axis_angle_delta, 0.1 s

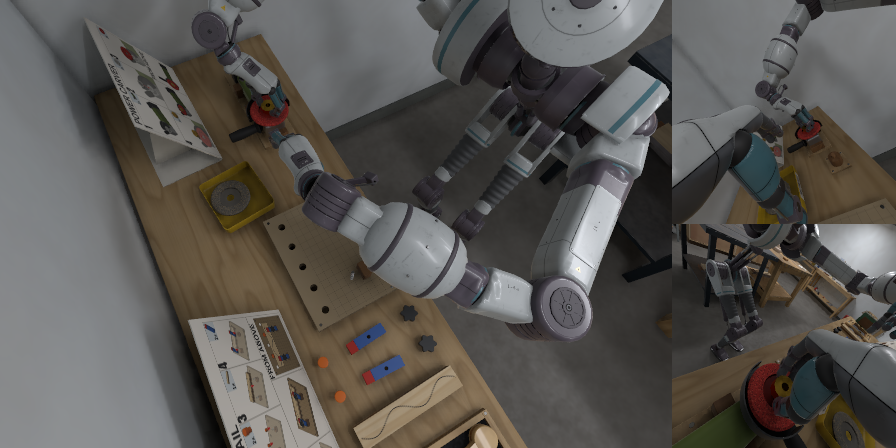R 537 -523 976, -1 1 -100, -26 97 1, 31, tips 21 32 153, 34 83 154, 9 84 154. L 659 -239 1102, -9 -34 -93, 17 92 -36, 119, tips 21 14 151, 30 -130 153, 6 -130 154. Base. Camera 925 154 1868, -28 -27 -92, -72 69 1

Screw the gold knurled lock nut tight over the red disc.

right position: -0.1 0.0 -0.2; rotation: 0.01 -0.01 -1.00 30.0; gripper: 1.8; thumb: 0.0 0.3 0.0; index: 0.0 -0.1 0.0; middle: 0.0 -0.2 0.0
left position: 0.0 0.0 0.0; rotation: 0.96 -0.28 0.04 0.1; thumb: 0.1 0.0 0.0; index: -0.1 -0.1 -0.1; middle: 0.0 0.0 0.0
base: 0.0 0.0 0.0
